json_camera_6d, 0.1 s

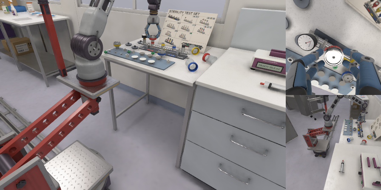R 77 -460 1321, -1 84 54, 100 5 -5, 50, tips 18 -33 146, 18 33 147, -18 32 147, -18 -33 146. Base. Camera 1316, 0 -83 -55
{"arm": {"position": [0.077, -0.460, 1.321], "rotation": [0.071, -0.543, 0.837, 0.997, 0.046, -0.054], "gripper": 0.050, "thumb": [0.018, -0.033, 0.146], "index": [0.018, 0.033, 0.147], "middle": [-0.018, 0.032, 0.147], "ring": [-0.018, -0.033, 0.146]}, "base": [0.000, 0.000, 0.000]}

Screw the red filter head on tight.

{"arm": {"position": [0.077, -0.460, 1.321], "rotation": [-0.468, -0.486, 0.738, 0.884, -0.247, 0.397], "gripper": 0.050, "thumb": [0.018, -0.033, 0.146], "index": [0.018, 0.033, 0.147], "middle": [-0.018, 0.033, 0.147], "ring": [-0.018, -0.033, 0.146]}, "base": [0.000, 0.000, 0.000]}
